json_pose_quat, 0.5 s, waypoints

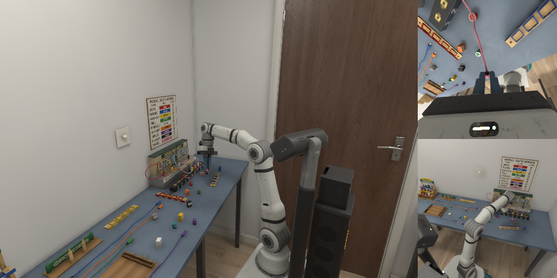R 483 -30 142, -20 32 -93, -36 -90 -23, 11. Base. Camera -205 836 622, 59 -76 -27, -79 -61 -1
{"arm": {"position": [0.483, -0.030, 0.142], "rotation": [0.141, -0.967, 0.168, 0.130], "gripper": 0.011}, "base": [0.000, 0.000, 0.000]}

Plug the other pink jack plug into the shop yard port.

{"arm": {"position": [0.549, -0.080, 0.280], "rotation": [0.130, -0.980, 0.061, -0.139], "gripper": 0.000}}
